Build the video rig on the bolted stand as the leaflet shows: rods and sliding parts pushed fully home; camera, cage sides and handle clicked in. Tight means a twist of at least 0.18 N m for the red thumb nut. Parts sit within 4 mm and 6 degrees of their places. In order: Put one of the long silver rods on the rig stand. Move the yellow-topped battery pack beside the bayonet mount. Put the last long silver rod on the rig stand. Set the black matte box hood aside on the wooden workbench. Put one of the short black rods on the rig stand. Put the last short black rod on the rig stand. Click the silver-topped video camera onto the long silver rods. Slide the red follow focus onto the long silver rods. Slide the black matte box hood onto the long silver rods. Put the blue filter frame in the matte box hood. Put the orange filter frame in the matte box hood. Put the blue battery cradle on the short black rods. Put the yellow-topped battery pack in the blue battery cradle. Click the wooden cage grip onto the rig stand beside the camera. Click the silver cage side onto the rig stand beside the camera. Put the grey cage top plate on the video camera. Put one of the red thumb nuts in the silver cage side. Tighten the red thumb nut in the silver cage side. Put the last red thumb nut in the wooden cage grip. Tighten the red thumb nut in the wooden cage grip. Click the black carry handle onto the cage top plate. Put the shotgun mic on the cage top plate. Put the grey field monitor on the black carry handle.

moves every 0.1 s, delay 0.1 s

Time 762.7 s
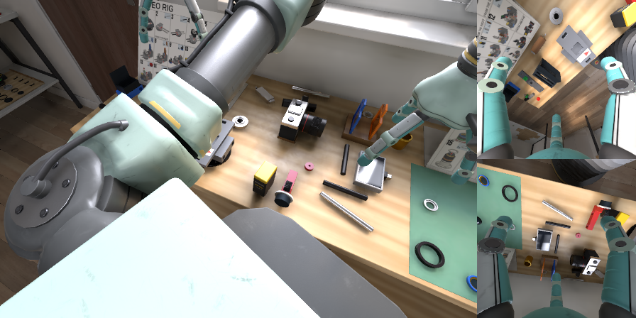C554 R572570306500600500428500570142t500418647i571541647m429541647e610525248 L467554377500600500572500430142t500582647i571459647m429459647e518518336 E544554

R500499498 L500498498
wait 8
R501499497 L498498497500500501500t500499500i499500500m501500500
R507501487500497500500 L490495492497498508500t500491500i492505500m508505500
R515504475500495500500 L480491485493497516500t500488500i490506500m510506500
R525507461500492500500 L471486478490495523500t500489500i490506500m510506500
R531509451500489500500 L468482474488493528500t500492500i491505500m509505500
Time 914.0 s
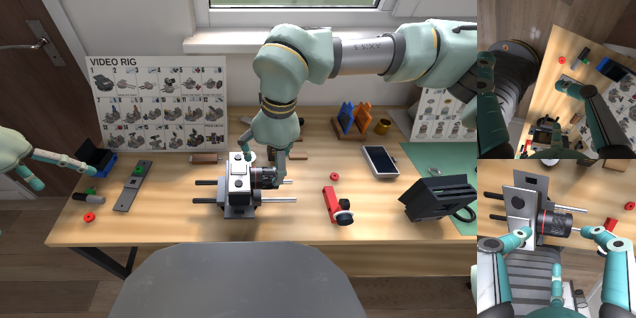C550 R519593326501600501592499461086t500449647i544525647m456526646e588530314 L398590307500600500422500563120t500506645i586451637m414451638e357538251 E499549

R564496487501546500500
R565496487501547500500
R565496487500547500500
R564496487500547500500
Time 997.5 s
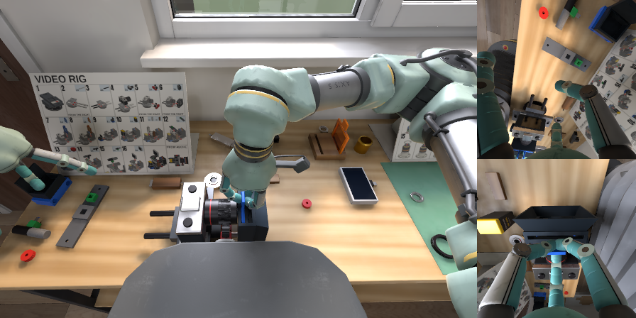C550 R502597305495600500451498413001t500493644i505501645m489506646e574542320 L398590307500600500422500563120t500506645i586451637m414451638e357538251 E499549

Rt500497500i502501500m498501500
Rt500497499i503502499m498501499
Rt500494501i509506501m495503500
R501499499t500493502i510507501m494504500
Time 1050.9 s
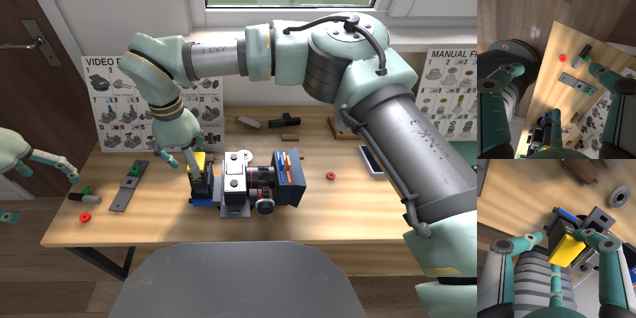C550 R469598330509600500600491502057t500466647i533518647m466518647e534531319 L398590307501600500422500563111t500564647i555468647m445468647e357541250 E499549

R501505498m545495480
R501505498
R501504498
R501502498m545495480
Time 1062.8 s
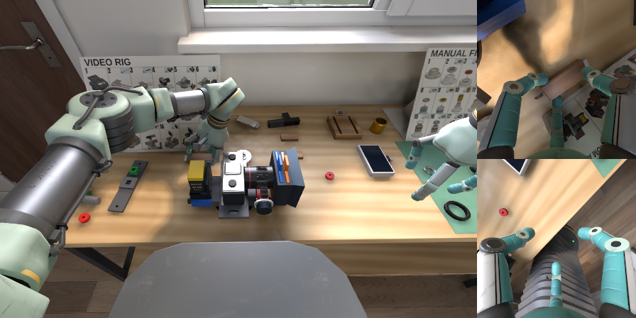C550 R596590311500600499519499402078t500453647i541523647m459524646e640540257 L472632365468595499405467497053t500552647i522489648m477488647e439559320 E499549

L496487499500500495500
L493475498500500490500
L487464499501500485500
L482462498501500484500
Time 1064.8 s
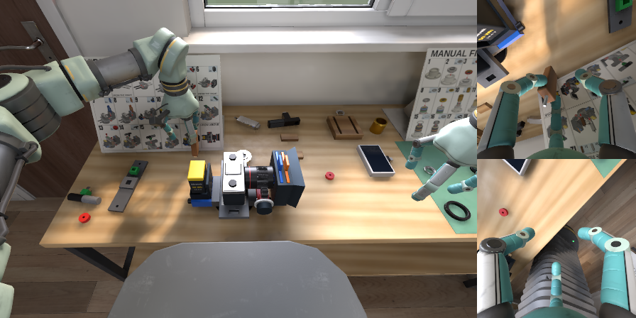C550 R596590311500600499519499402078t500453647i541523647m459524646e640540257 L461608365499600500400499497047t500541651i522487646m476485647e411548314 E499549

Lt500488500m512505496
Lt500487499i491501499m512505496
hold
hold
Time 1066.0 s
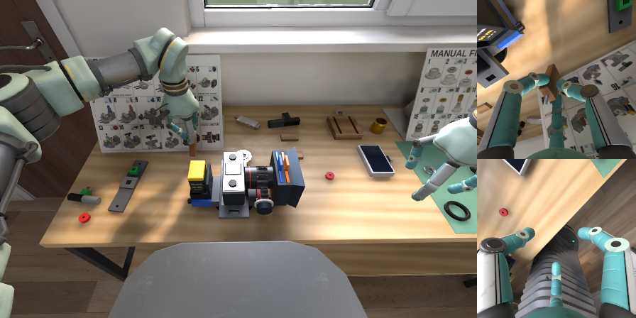C550 R596590311500600499519499402078t500453647i541523647m459524646e640540257 L461608365499600500400499497023t500508647i522491647m477488648e411548314 E499549

hold
hold
hold
L499485499500512500500
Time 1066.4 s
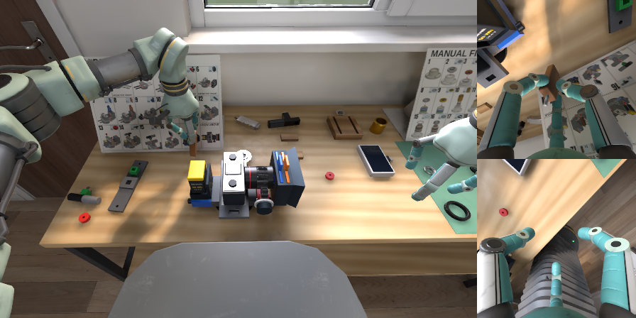C550 R596590311500600499519499402078t500453647i541523647m459524646e640540257 L461608365499600500400499497023t500508647i521489647m476487648e411548314 E499549

L499470499500525500500
L499452499501539500500
L499443498501547501500
L499437498501552501500
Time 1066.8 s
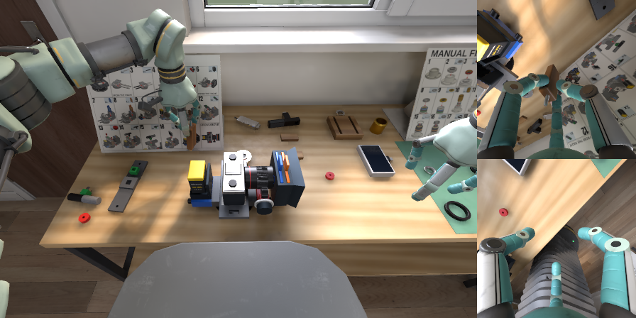C550 R597590311500600499519499402078t500453647i541523647m459524646e640540257 L461597365499600501404499529023t500508647i521489647m476487648e411542314 E499549

L500436497500554502500
L501442492500554502500
L504451484500554502500
L509468468500555502500
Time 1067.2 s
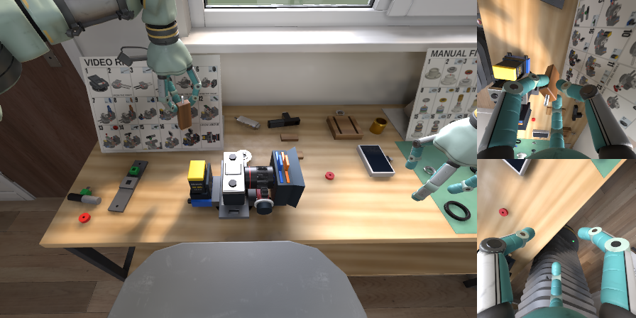C550 R596590311500600499519499402078t500453647i541523647m459524646e640540257 L461576364498600502441497581023t500508647i521489647m476487648e413525312 E499549

L514483453500555503500
L517494442499555503500
L518498438499554503500
L519499438499554503500
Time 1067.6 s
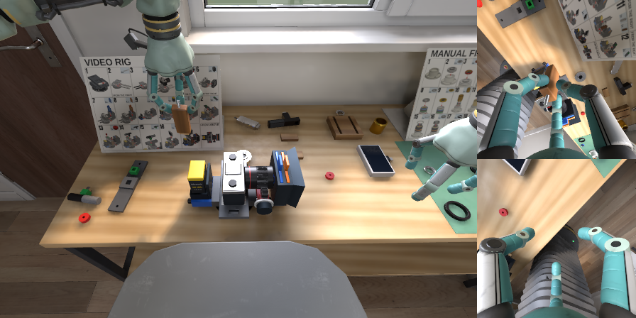C550 R596590311500600499519499402078t500453647i541523647m459524646e640540257 L466570348496600504504496600023t500508647i521489647m476487648e410516308 E499549

L519499438499554503500
L519498438499554503500
L519499438498554504500
L519499438498554504500
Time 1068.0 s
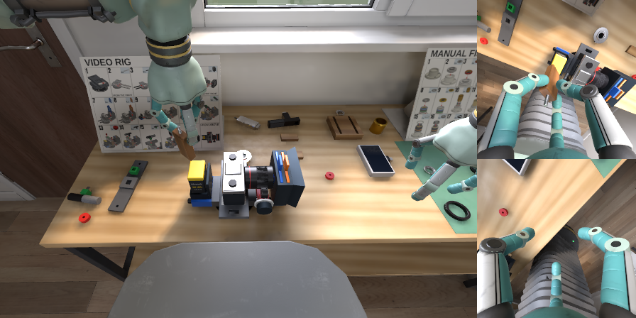C550 R596590311500600499519499402078t500453647i541523647m459524646e640540257 L473570326495600506565499576023t500508647i521489647m476487648e408513306 E499549

L519499438498554504500
L519499438498554504500
L519499438498554505500
L518499439498554505500e534492507
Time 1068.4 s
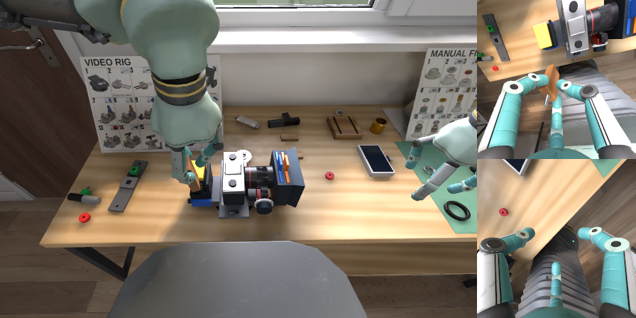C550 R596590311500600499519499402078t500453647i541523647m459524646e640540257 L481570305494600508598504520023t500508647i521489647m476487648e413508306 E499549

L518501444498554506500e538493508
L519509463497554506500e537498509
L519519486497553506500
L519529512496553506500
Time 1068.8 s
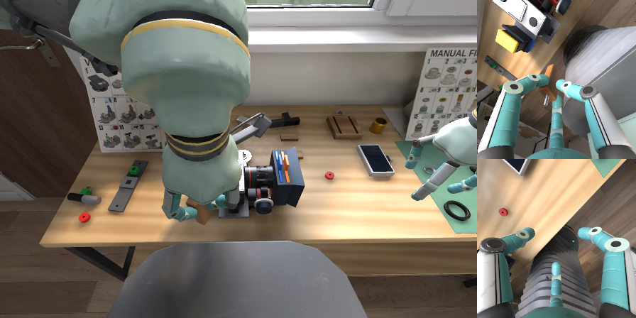C550 R596590311500600499519499402078t500453647i541523647m459524646e640540257 L487572289492599510589512455023t500508647i521489647m476487648e426505308 E499549

L519536529496553506500
L517537536497550506500
L515535535498546505500
L513529528499538504500
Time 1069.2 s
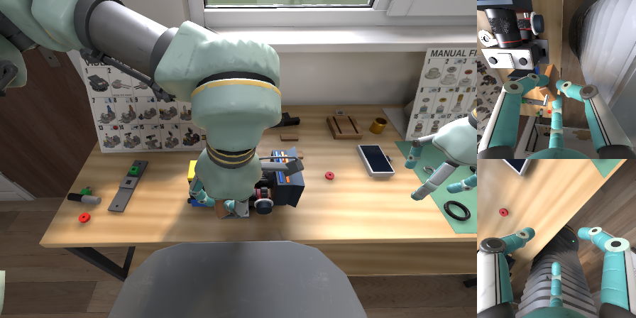C550 R596590311500600499519499402078t500453647i541523647m459524646e640540257 L494585298491599511545513411023t500508647i521489647m476487648e433510312 E499549

L510524521499530503500
L506523513500519502500
L502523507500510501500
L500517502
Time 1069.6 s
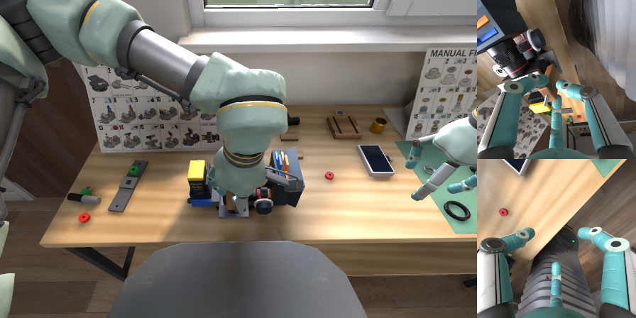C550 R596590311500600499519499402078t500453647i541523647m459524646e640540257 L497594305491599512512513402023t500508647i521489647m476487648e437514314 E499549

hold
hold
hold
hold
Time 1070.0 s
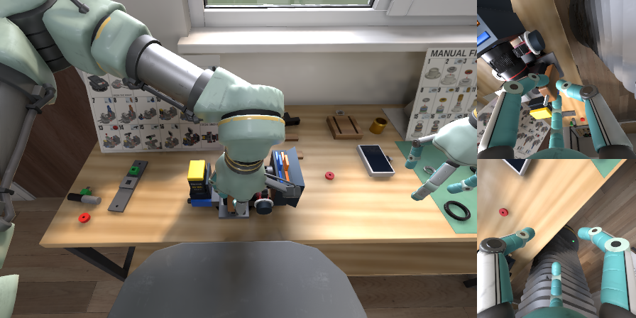C550 R596590311500600499519499402078t500453647i541523647m459524646e640540257 L498598306492599512510513401023t500508647i521489647m476487648e438517315 E499549

L498503499501502499500
L497507500501504499500
L496509500
L497507501500502500500
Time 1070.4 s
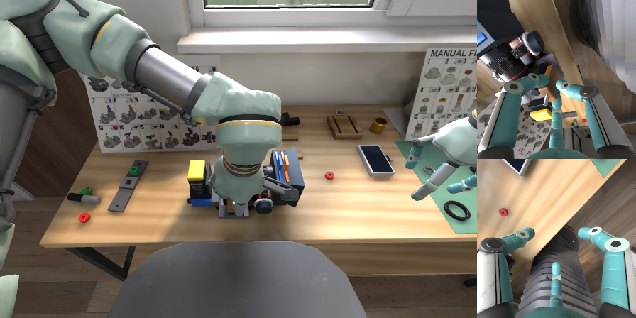C550 R596590311500600499519499402078t500453647i541523647m459524646e640540257 L497599306493599513508514401023t500508647i521489647m476487648e438518316 E499549

L498506500
L498505500
L499505499
L499505499
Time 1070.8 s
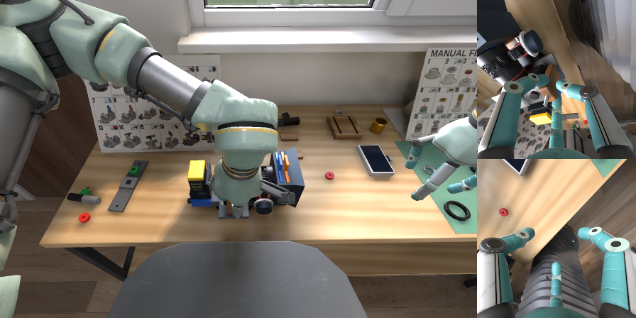C550 R596590311500600499519499402078t500453647i541523647m459524646e640540257 L497602306492599513507514401023t500508647i521489647m476487648e437520316 E499549

hold
hold
hold
Li493500498m508501498
Li500500501m501500500
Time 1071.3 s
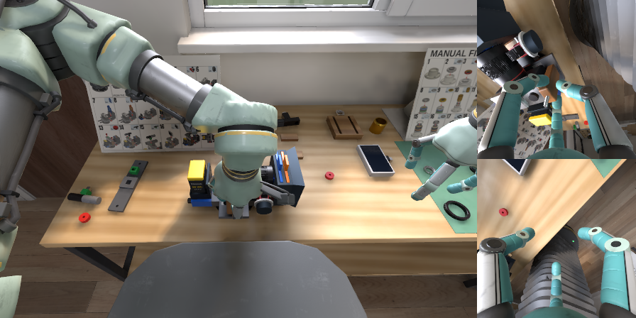C550 R596590311500600499519499402078t500453647i541523647m459524646e640540257 L497603306493599513507514401023t500508647i520489646m475487648e438520317 E499549

Lt500502500i501499500m499499500
Lt500503500i503498500m498498500
Lt500505500i503498499m497498499
Lt500512500i507495500m495496499
Lt500520500i510493500m492495499
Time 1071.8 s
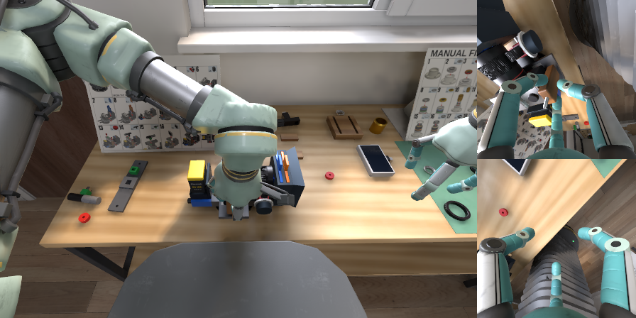C550 R596590311500600499519499402078t500453647i541523647m459524646e640540257 L497603306492599513507514401029t500511647i523488646m473486648e438521316 E499549

Li507495500m496497499
Li502498500m501499499
Li497501500m505502499
Li496502500m505503500
